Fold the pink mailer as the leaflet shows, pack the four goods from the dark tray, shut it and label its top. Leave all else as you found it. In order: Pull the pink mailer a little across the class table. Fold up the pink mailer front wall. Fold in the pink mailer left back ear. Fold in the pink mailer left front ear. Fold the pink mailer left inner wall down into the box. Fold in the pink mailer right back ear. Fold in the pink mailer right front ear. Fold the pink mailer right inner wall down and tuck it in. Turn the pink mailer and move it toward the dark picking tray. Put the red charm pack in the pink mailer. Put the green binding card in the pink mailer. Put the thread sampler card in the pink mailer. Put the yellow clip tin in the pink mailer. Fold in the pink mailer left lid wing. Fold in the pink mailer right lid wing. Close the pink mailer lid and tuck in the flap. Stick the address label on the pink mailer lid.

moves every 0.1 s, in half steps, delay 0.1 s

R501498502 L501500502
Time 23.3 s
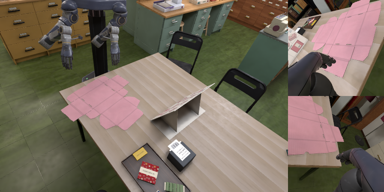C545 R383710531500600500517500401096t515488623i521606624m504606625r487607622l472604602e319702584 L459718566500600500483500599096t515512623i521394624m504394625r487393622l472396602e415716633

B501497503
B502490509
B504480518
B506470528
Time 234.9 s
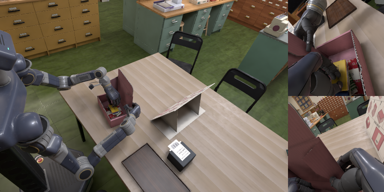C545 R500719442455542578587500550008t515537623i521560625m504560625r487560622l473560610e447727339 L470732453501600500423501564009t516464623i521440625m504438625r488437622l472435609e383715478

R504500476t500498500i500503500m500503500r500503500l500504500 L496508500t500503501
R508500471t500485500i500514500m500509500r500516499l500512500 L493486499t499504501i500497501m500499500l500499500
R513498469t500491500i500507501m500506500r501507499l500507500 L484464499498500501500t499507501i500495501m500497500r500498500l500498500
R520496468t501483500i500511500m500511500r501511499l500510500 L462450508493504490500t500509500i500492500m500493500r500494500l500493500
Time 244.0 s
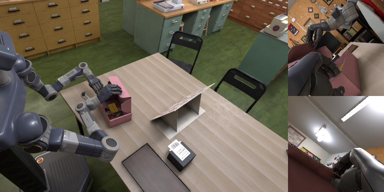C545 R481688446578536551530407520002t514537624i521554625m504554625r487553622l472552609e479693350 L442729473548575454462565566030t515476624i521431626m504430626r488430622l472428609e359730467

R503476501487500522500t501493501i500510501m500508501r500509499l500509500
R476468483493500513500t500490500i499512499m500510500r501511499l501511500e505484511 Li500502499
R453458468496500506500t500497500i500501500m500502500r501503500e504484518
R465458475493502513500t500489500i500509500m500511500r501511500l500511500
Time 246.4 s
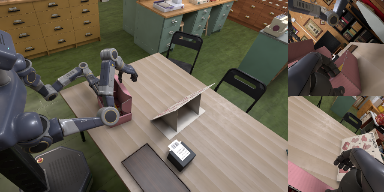C545 R493676457500600500587500550060t515509624i521584626m504584625r488584622l472587609e475671381 L442729473548575454462565566030t515476624i520431626m504430625r488430622l472428609e359729467

R487516487500502500500e505510488
R473528478500504500500
R469530478
R472528480 Li500503499
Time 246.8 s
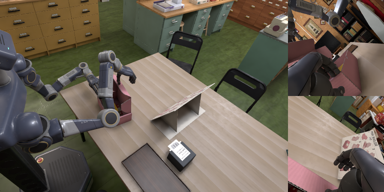C545 R490679455500600500587500549060t515509624i521584626m504584625r488584622l472587609e475674379 L442729473548575454462565566030t515476624i521431626m504430625r488430622l472428609e359729467

R475532486498500501500
R478536487497500504500
R480538487497500504500 Li501502499
R480540487497500504500
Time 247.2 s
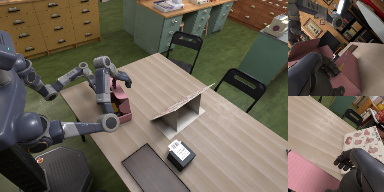C545 R484686452499600499587501549060t515509624i521584626m504584625r488584622l472587609e475680377 L442729473548575454462565566030t515476624i521431625m504431625r488430622l472428609e359729467

R483540488497500504500
R486540489497500504500
R486540489497500504500
R487542491497500504500e497524486
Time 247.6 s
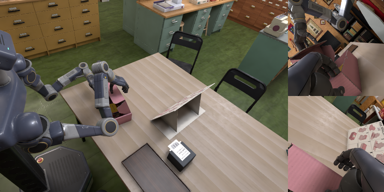C545 R480695449496600498587505549061t515508624i521584626m504584625r488584622l472587609e474686375 L442729473548575454462565566030t515476624i522431625m504431625r488430622l472428609e359729467

R487540493497500504500t500502500 Li499502500m500505499
R490538494497500504500
R496536496499500503500t500504500
R496532497t500503500r500498500l500497500
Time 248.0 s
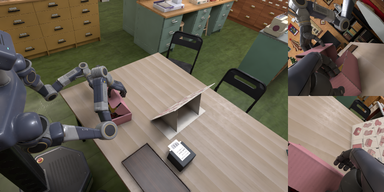C545 R477703448492600495587509548063t515506624i521584626m504584625r488584622l472587609e473691373 L442729473548575454462565566030t515476624i521431625m504431625r488430622l472428609e359729467

R493522495503500496500t501507500i500498500m500498500r500494500l500493500
R488512490506500490500t501510501i500496500l500494500
R483510488509500482500
R479514486512502476500t500508500
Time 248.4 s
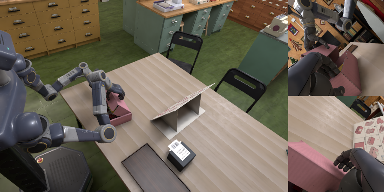C545 R475707446495600497587506549060t515508624i521582626m504583625r488580622l473581609e472695370 L442729473548575454462565566030t515476624i521431625m504431625r488430622l472428609e359729467

R478522487515502472500
R477528485516500470500t500507499i500496499m500497499r500497500l500497500e494532465
R478532487518500469500m500496500r500496500e493530463
R480534487518500469500i500495500r500499500l500497500 Lm501505499
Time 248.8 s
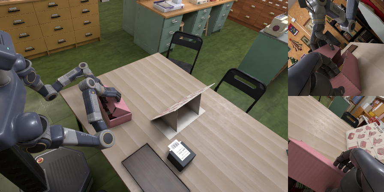C545 R470712444515599508586483548054t515512624i521581625m504582625r488579622l473580609e470702365 L442729473548575454462565566030t515476624i521431625m504431625r488430622l472428609e359729467

R480532487516500470500t500507500r500499500
R481530489515500472500
R488520495510500484500t500505500i500497500 Li501503500
R496506497t500502500i500498500
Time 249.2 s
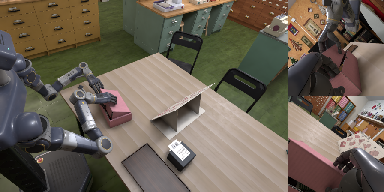C545 R467718442536591520580459544053t515513624i521581626m504581626r488578622l473577609e468708358 L442729473548575454462565566030t515476624i521431625m504430625r488430622l472428609e359729467

Rr500499500
Rt500501500i500499500m500498499
hold
Li499502500
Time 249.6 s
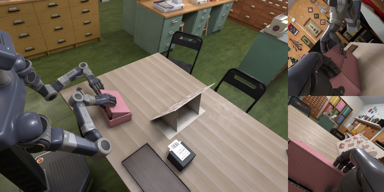C545 R467719442538590521579456543054t515511624i521581626m504581626r488578622l473577609e467709357 L442729473548575454462565566030t515476624i522431626m504431625r488430622l472428609e359729467

Rt500504500i499498500 Lm500505499
Rt500506500i499497500
R496506497502500495500t500503500i500498500m500499500
R490518494507500487500t500501500i501500500m500499500r500499500
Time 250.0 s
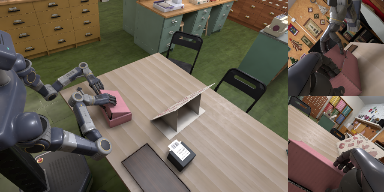C545 R466719442539590521579456543055t515511625i521580626m504581625r488578622l473577609e467709357 L442729473548575454462565566030t515476624i521431626m504431625r488430622l472428609e359729467

R487520491506500490500t500498500i501502500m500501500r500501500l500501500
R490510494499500503500t500497500i500503500m500503500r500503500l500503500
R494502496493500513500t500497500i500503500m500503500r500504500l500504500
R494498496491500518500m500502500
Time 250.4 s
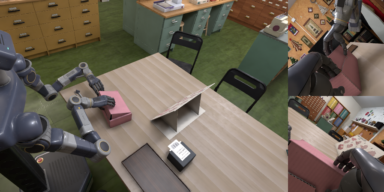C545 R465721441541589522578454543060t515509625i521584626m503584625r487581622l473579609e466711356 L442729473548575454462565566030t515476624i521431626m504431625r488430622l472428609e359729467

R493498495488500521500t500494500i500507500m500507500r500509500l500510500e502494513 Li500503499
R490500494486500525500i500506500m500506500r500511500l500512499e503494514
R487504493486500525500t500493500i499508500m501508500r500513499l500512497e498498514
R487512491489500519500t500495500i499507499m501507500r500507499l500507497
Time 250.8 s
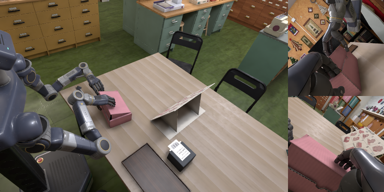C545 R462721440526596514584471546075t515503625i521592626m503593625r487592622l473591609e466710359 L442729473548575454462565566029t515476624i521431625m504431625r488430622l472428609e359729467

R487516493492498515500t500494500i499507499m501506500r500504500l500505498
R490518494493498513500t500497500m501504500l499505498
R493520495493500513500m501500500
R496524496492500515500 Li501502500
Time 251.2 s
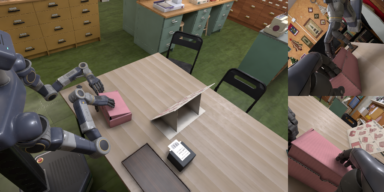C545 R459723438516598509586481548090t515497625i521601624m504603624r487598622l473597606e465711360 L442729473548575454462565566029t515476624i521431625m504431625r488430622l472428609e359729467

R499522498493500513500i500498501m501495501
R499512498i500497501m500495501
R499508498499500503500i501496501m500494501 Lm500504500
R499504498m500494501
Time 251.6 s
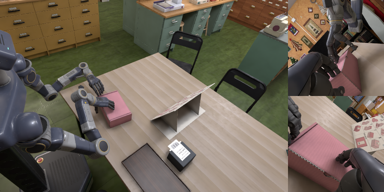C545 R459727438510599505587489548088t515497625i521599625m505601625r487598622l472598606e464712359 L442729473548575454463565566029t515476624i522431625m504431625r488430622l472428609e359729467

Rm500494501
hold
Rm500494501 Li499502499
R509488500500504496500 L502496499506500508500
R528460502503512483500m499494500 L502470504516498519500
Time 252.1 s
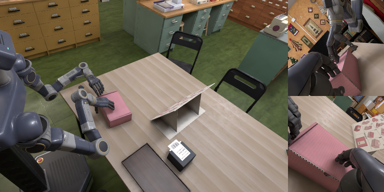C545 R459727438510599505587489548085t515497625i521597626m505597626r487598622l472598606e464712359 L442729473547575454462564566029t515476624i521431625m504431625r488430622l472428609e359729467

R543440496504518473500m499500500e524462526 L509450504524494526500e509472549
R549442482504520471500m500503499 L521444498526494529500i500499500m500498500
R553454462504520471500t500507500i500493500m500493500r500493500l500494503 L535448489525496528500i500498501m500496500
R558468442504518473500t500511500i500489500m500489500r500489500l500490503 L552454483524496526500
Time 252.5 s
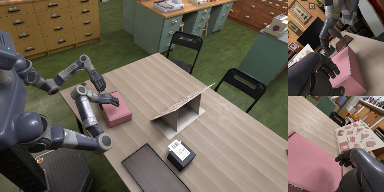C545 R470716436530595505589471535084t515497625i521597626m504595626r487597622l472598606e468706363 L445720475532590470449543574027t515476624i521432625m504434625r488430622l472428609e361724476

R560480427504518476500t500511500i500489500m500488500r500489500l500490503e519494439 L563458478525494528500
R562484422504518476500t500510500i500490500m500488500r500489500l500489501e518492428 L564460477525494528500
R562482422503518474500t500510500i500489500m500488500r500488500l500487500e513492424 L563464478524496526500
R559482421503518474500t500510500i500489500m500489500r500488500l500488500e508492422 L561466478524496526500
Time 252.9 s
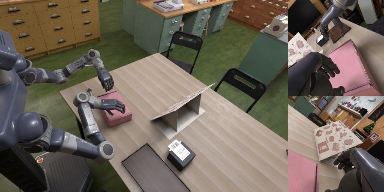C545 R484711420548588502585453522056t515510625i521583626m504579626r487583622l473583609e472704350 L458711471512599488440516578030t515476624i521430626m504431625r488430622l472428609e375710488

R560484423503518474500t500509500i500489500m500494500r500493500l500496500e503490422 L546472481521496521500
R562484422503518474500t500508500i500494500m500497500r500494500l500497500e501488421 L521484489
R560482423503518474500t501504499i500496499m500497499l500498500e496486421
R559484426504518476500t500501500i500499500m500499500e491486424
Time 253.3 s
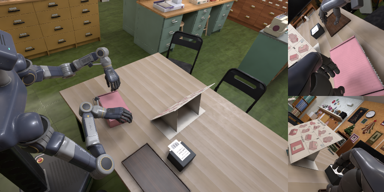C545 R499707402564576497576436510035t515521625i521571626m504571626r487572622l473575609e473702333 L466707468500600500437499578030t515476624i521430626m504431625r488430622l472428609e388697491

R564492436502516477500t500501500e489486434 L498500501500500500500
R574506452503514479500m500501500e487490453
R583520470502514481500e493494472
R589532485502512481500t500501500e497500495 L497500499
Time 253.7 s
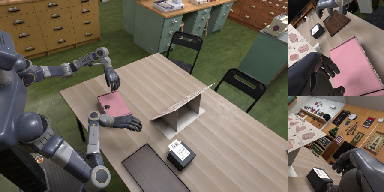C545 R515706389576565490565424499033t515522625i521570626m504570625r487571622l473573609e471699318 L466707469500600500437499578030t515476624i521430626m504431625r488430622l472428609e388697491

R590538493503512483500e501506511
R589540495503512483500e504508522
R589542495503510483500e509506531
R591546495504510485500e508508538
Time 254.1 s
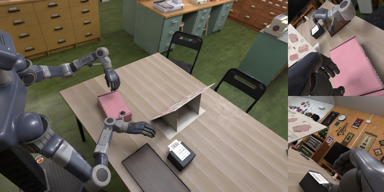C545 R536714387582554483554416493032t515523625i521570626m504571625r487571622l473573609e471700319 L466707469500600500437500578030t515476624i521430626m504431625r488430622l472428609e388697491

R588550492503508487500e508510543
R578556490502506490500e505510542
R557550489
R524526495
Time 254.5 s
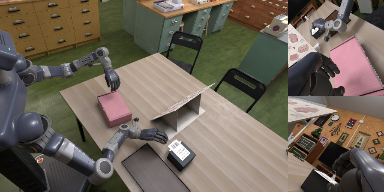C545 R555726385586547478546412489032t515523625i521570626m504571625r487571622l473573609e472702327 L466707469500600500437500578030t515476624i521430626m504431625r488430622l472428609e388697491

hold
R496498502
hold
hold
hold
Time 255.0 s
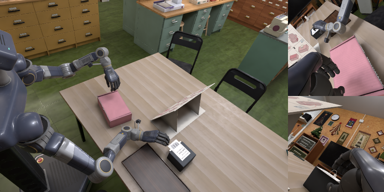C545 R557728384585547479546412489032t515523625i521570626m504571625r487571622l473573609e472702329 L466707469500600500437500578030t515476624i521430626m504431625r488430622l472428609e388697491

R498496501
hold
hold
hold
R519506493
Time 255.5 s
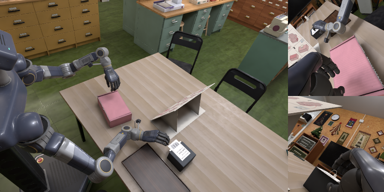C545 R557728385585547479546412489032t515523625i521570626m504571625r487571622l473573609e472702329 L466707469500600500437500578030t515476624i521430626m504431625r488430622l472428609e388697491

R539510485t500504500i500496500m500496500r500496500l500496500
R544508485t500505499i500496499m500499500
R537504488t500503500i500496500m500497500l500497500
R528500493m500499500r500496500l500495500
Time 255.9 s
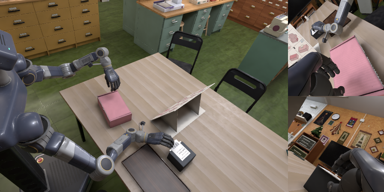C545 R565730382585547479546412489026t515527624i521567625m504568625r487567622l473570609e473702331 L466707469500600500437500578030t515476624i521430626m504431625r488430622l472428609e388697491

R517496494t500504499i500497499l500496500
R507496496t500502500i500497500m500497500
Rt500503500i500497500m500499500
Rt500507498i499496499m500498499
